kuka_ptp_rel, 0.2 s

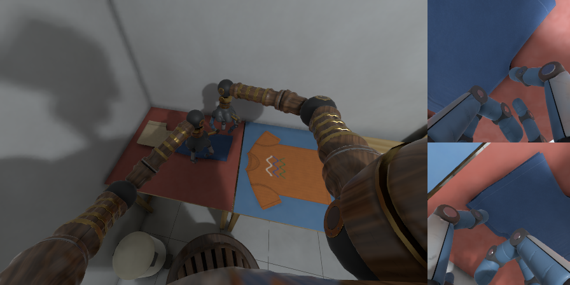R joints 38 70 -98 74 79 -81 -33, 742 -231 88, -12 4 -99, 31 95 0, 54, tips 0 -37 179, -26 0 113, 0 37 179, -141 0 160. L joints 9 38 -62 82 34 -100 108, 642 -67 51, 0 0 -100, -58 -81 0, 55, tips 0 37 179, -26 0 113, 0 -37 179, -50 0 179. Torso joints 377. Base. Camera 109 -20 891, 57 -14 -81, -24 -97 0

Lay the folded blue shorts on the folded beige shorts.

R: PTP_REL {A1 -2.78, A2 -0.73, A3 0.51, A4 -3.44, A5 0.38, A6 0.14, A7 -2.12}
R: GRIP(54.6)
L: PTP_REL {A1 -0.93, A2 0.75, A3 -0.28, A4 -1.05, A5 0.64, A6 0.68, A7 0.68}
L: GRIP(55.0)
